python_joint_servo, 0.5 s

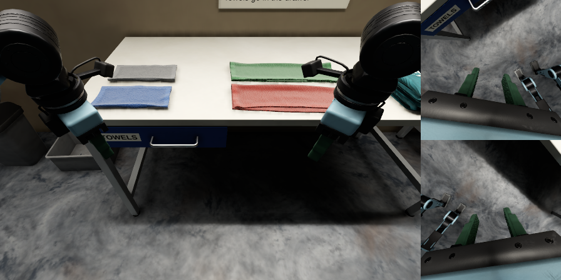R joints 133 49 -89 112 96 -93 12, 497 -226 920, 8 1 -100, 77 -64 6, 51. L joints 128 50 -84 112 91 -95 18, 505 232 912, 11 0 -99, -68 -73 -8, 47. Torso joints 316. Base. Head 0 46. Camera 223 0 1218, 70 0 -72, 0 -100 0
right.servo_j([2.328, 0.862, -1.559, 1.950, 1.667, -1.624, 0.214])
right.gripper.move(0.051)
left.servo_j([2.232, 0.872, -1.464, 1.952, 1.586, -1.655, 0.321])
left.gripper.move(0.047)
torso.move(0.316)
base.move(0.000, 0.000, 0.000)
head.move(0.000, 0.801)

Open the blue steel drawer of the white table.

left.servo_j([2.160, 0.812, -1.507, 1.956, 1.371, -1.526, 0.198])
